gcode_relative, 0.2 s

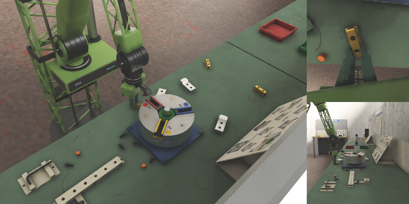R 562 -3 6, 0 0 -100, 32 -95 0, 14. Base. Camera 1188 -485 838, -50 48 -72, 67 74 2

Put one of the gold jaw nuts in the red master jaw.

G91 G1 X0.0 Y0.0 Z10.4 A0.0 B0.0 C0.0 S0.0
